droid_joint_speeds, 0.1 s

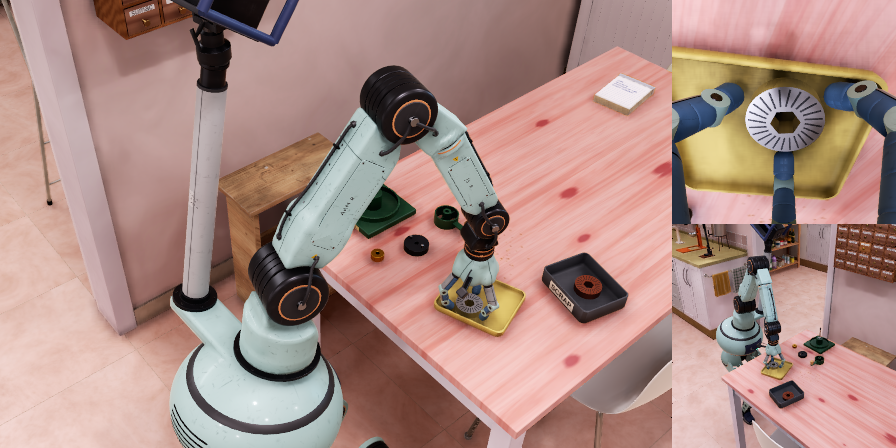R joints 17 17 124 7 28 -108, 350 -114 763, 0 0 -100, 9 100 0, 66, tips 0 -41 146, 36 20 146, -36 20 147. Torso joints 143. Base. Camera -628 -840 2056, 48 57 -67, 77 -64 0

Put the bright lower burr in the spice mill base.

[0.00, 0.00, 0.00, 0.00, 0.00, 0.00, 0.53, 0.000, 0.000, 0.000, 0.000, 0.000, 0.000, 0.000, 0.000, 0.000, 0.000, 0.000, 0.000, 0.00]
